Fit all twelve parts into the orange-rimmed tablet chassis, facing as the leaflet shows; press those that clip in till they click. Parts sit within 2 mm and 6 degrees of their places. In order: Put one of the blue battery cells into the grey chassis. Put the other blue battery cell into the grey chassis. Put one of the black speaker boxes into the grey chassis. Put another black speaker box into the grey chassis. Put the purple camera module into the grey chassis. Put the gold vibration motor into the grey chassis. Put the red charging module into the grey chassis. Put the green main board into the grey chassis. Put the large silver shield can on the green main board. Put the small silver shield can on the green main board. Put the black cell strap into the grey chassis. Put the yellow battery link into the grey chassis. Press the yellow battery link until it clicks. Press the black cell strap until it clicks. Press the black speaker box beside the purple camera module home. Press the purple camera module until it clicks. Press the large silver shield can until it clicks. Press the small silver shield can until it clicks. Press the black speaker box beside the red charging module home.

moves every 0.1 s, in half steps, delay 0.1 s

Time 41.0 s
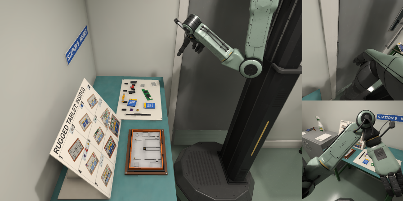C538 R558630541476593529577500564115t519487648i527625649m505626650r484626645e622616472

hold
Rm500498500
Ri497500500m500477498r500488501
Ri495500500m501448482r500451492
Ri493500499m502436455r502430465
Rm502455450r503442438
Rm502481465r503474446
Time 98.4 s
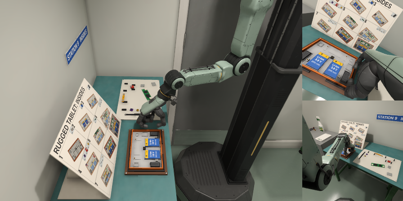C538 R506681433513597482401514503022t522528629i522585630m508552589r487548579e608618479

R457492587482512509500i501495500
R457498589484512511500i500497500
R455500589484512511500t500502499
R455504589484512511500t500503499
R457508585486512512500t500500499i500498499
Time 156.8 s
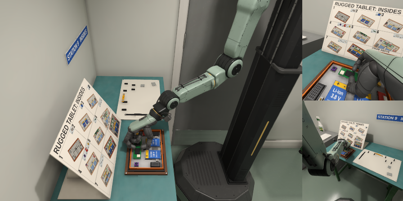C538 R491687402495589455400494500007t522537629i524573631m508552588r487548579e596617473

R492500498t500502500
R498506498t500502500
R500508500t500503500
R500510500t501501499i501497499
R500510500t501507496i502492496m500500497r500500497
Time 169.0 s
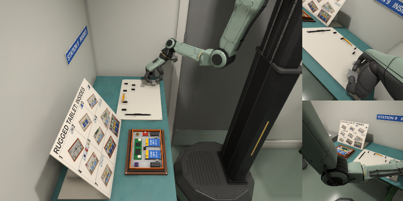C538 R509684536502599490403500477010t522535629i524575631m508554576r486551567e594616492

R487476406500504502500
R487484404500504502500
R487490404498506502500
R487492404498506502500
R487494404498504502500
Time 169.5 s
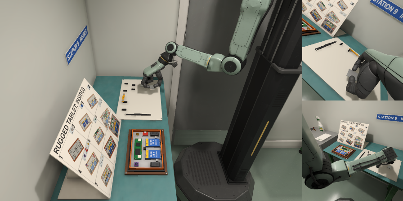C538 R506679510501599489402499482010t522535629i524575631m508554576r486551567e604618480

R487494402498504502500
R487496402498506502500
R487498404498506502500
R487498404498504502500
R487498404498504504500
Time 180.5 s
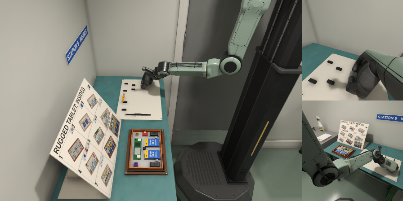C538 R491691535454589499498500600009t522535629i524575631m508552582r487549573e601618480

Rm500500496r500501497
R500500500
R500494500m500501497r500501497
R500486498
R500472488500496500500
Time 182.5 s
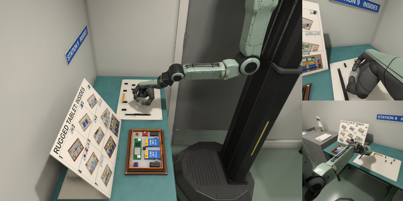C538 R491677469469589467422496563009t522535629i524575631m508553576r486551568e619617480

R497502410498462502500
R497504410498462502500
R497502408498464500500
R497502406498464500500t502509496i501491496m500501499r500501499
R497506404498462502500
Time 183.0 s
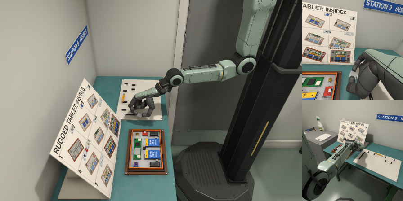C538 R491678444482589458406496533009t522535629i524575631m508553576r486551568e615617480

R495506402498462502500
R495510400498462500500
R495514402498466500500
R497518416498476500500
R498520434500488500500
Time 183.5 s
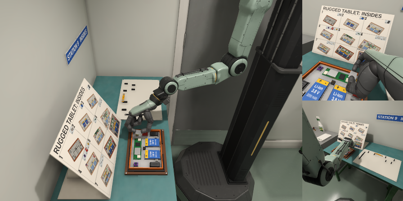C538 R490681417496589454400495500010t523535629i524574631m508554575r486552567e603618478

R499522458
R501522478
R500516492498500502500
R500512498
R500506500
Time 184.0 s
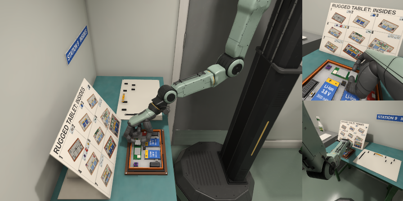C538 R490686409496589454400494497010t523535629i524574631m508554575r486552567e598617475

hold
hold
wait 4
R498502502500496498500
R498504502
R498506502500498500500
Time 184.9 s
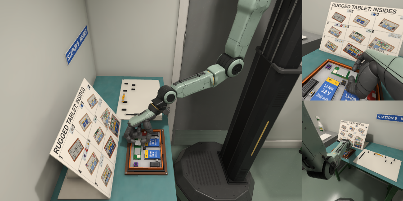C538 R490687409497589454400495496010t523535629i524574631m508554575r486552567e598617475

R500508500
R500508500
R500506500t500507497i501493497
Rt500502499i500498499
R500502500t500499500i500501500
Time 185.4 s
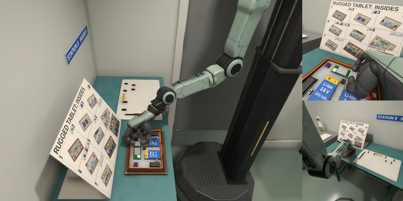C538 R490688409498589454400495495010t523535629i524574631m508554575r486552567e597617474

hold
Rt500498500
Ri500502500
Rt500497500i499505500
hold
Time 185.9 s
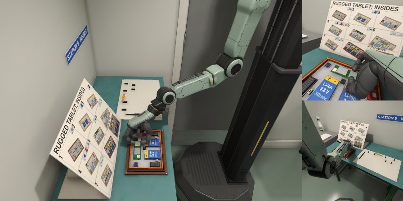C538 R490689409498589454400495495012t523533629i524575630m508554575r486552567e597617474

R500500500t500499500i499505501
hold
Ri500503501
Ri500503501
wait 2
R498494500i499502502
R498488500
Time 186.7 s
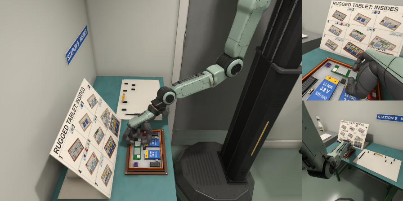C538 R490688409498589454400495495016t523532629i524580630m508554575r486552567e597617475

R498478502500504500500
R502472508500512498500t499502499i500497499m500498514r500497513
R503472518500522498500t499506500i501494499
R503476528500530500500
R503484532500534500500t500503500
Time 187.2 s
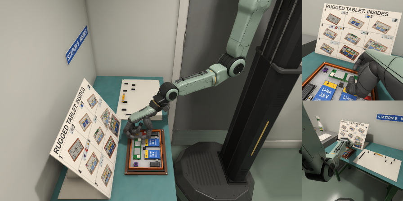C538 R490682412493589454400496507010t522535629i523577631m508552588r487548579e600618476

R501490534500534498500t500501500
R501492536500534498500t500497499i500499499
R503494534500536500500t500500499i500496498m500500499r500500498
R503496534500536500500t500501500i500500499m500500501r500499500
R501496534500534500500t500502499i500498499m499500500r500500499
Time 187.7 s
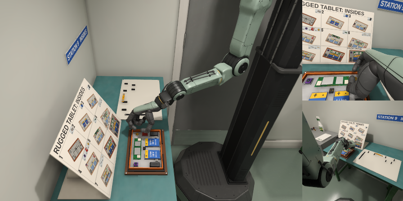C538 R490679422479588459408497540007t522536628i524573630m508552589r486549579e606618478

R501498532502534498500t500501501i500502501m500500501r500500501
R503500532502536498500
R503500532500536498500t500500501
R501500532500534500500
R501500532500534500500
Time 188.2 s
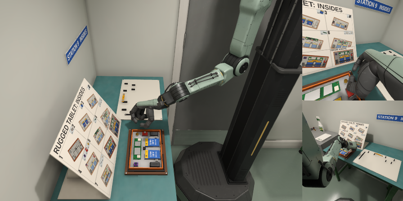C538 R490678432467589467426498568007t522538629i524575630m508552590r486548580e606618479

R503500532500534498500
R501500532500534498500
R501502532500536498500
R501504532500536498500
R501502532500534498500
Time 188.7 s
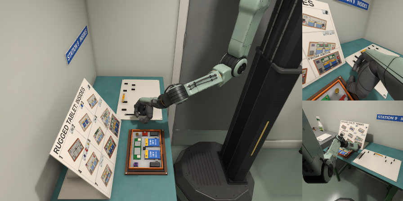C538 R490679442459589479453499588007t522538629i524575631m508552590r486548580e603618476

R501502532500534500500
R501504534500534500500
R501506536500534498500
R501508536500534498500
R501508530500530498500
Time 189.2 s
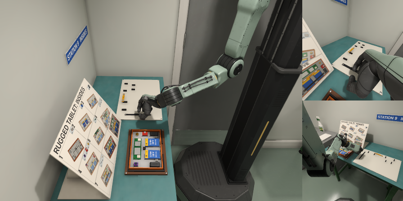C538 R490680452455589493484500599007t522538629i524575631m508552590r486548580e597617473

R501510526500524498500
R501516520500514500500
R499518516
R500514510
R502510504
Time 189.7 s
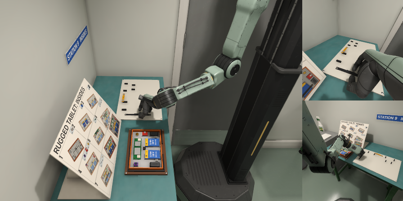C538 R490684458454589500499500600007t522538629i524575631m508552590r486548580e593617471

hold
hold
hold
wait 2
R496502506
R492506512
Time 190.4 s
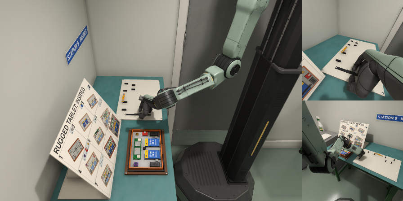C538 R491685458454589500499500600007t522538629i524575631m508552590r486548580e593617471

R485514520500500498500
R481522525
R487524518
R496518508
R498510502
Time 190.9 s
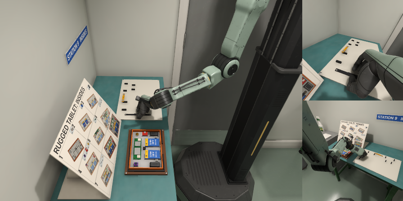C538 R487689463455589500499500600007t522538629i524575631m508552590r486548580e591616471

R500506500
hold
hold
Rt500502500i500498500
Rt500505500i500495500
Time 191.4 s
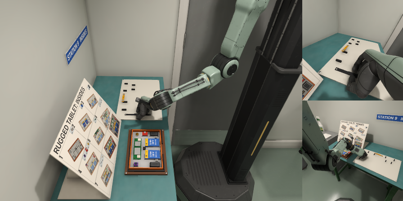C538 R487691463455589500499500600007t522538629i524575631m508552590r486548580e590616470

hold
Ri500495500
Rt500503500i501495500
Ri501495500
Rt500499499i500499499
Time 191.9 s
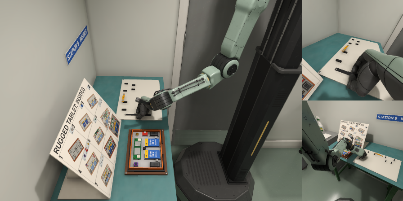C538 R487691463455589500499500600000t522543629i525568631m508552590r486548580e590616470

Rt500502498i500498498m500500499r500500499
Rt501504497i501496497m500499496r500500496
hold
Rt501505498m500500496r500500496
Rm500500496r500500497
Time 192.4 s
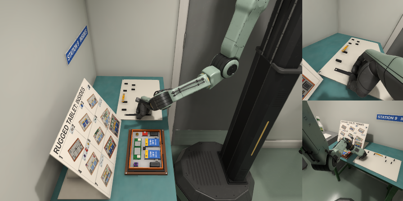C538 R487691463455589500499500600000t522542629i525568630m508551586r486548576e590616470

Rm500500496r500500497
Ri500495498m500500496r500501497
hold
Rm500500496r500501497
hold
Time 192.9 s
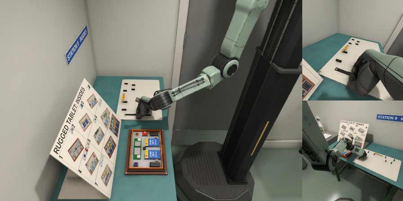C538 R487691463455589500499500600000t522542629i524568631m508552580r486549572e590616470

Rm500501497r500501497
R500494500
R500486500
R502474496498494500500m500502499r500501499
R504466490498486500500
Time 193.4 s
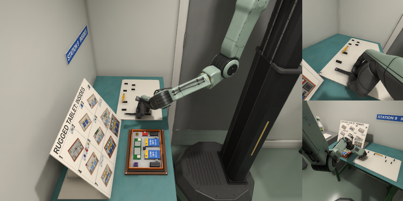C538 R487689463455589499498500600000t522542629i524568631m508553577r486551568e591616471

R511464478498478500500
R515470464498468500500
R517478459500464500500
R517484455498464500500
R518490453498462500500
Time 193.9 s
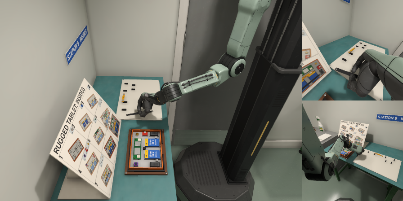C538 R491680454458590486472501596000t522542629i524568631m508554576r486551568e600617475

R517492455498462500500
R517494457496464500500
R517496457496464500500
R517498457498462500500
R517498457498462500500
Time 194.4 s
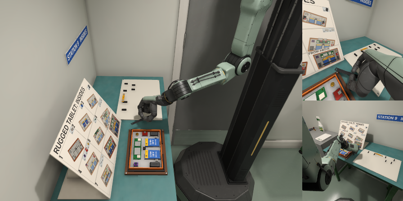C538 R496679441466589471440503580000t522542629i524568631m508554576r486551568e609618480

R517500457498464498500
R515498454498464498500
R517500457498464498500
R517502457498464498500
R517500455498462498500
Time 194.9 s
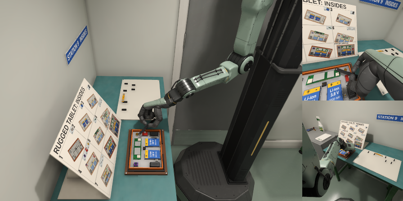C538 R501679428479590461416505555000t522542629i524568631m508554576r486551568e613617483

R517500455498462498500
R515504454496464498500
R516506452496464498500
R518506451498464498500
R518508451500464498500
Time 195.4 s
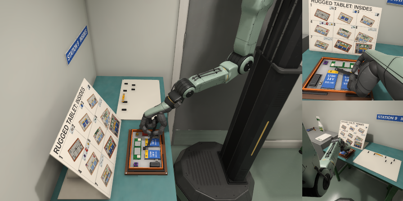C538 R507679415496589455403506522000t522542629i524568631m508554576r486551568e613617483

R515514454500468498500
R513518462498476498500
R511520474498488498500
R506522486
R504520494
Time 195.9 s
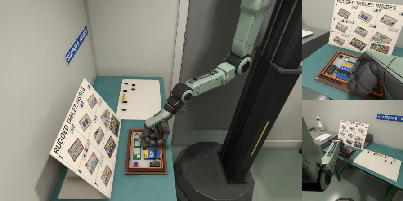C538 R511684405506589455400508501000t522542629i524568631m508554576r486551568e609618480

R500512500
hold
R500500500
hold
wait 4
R500502500500496500500
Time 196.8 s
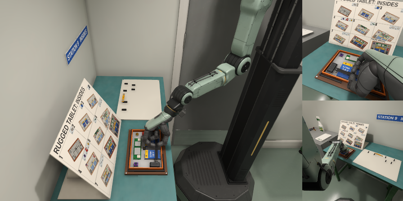C538 R511686404506589455400508501000t522542629i524568631m508554576r486551568e609618480

R500504500500492500500
R498506500
R498508500
R500508500
R500506500
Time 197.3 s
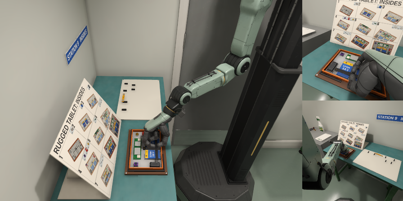C538 R511688404508589455400508498000t522542629i525568631m508554576r486551568e608618480

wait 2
Rt500503499i500498499
Rt500501500i500499500
Rt500499500i500501500
hold
Rt500498500i500502500
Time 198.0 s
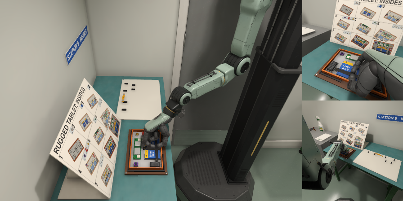C538 R511688404508589455400508498000t522541629i525567630m508554576r486551568e608618480

Rt500498500i500502500
Rt500496500i499503500
Rt500496500
Rt500496500
hold
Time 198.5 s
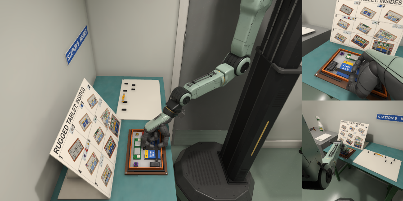C538 R511688404508589455400508498007t522537629i524571630m508554576r486551568e608618480

R502496500
R502490500
R498478504
R494464514t500502500i500502500m500499505r500498504
R487460536500500502500t500502500i500504500m500498509r500497507
R476466561m500498509r500497508
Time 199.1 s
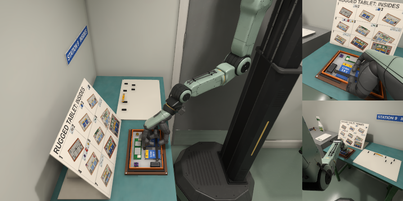C538 R511683406508589455400508498008t522536629i524572630m508554577r486551569e609618480

R467474579m500500507r500499507
R463480587498500502500m500500505r500500505
R463488589
R465492589500500502500
R465494589500500502500
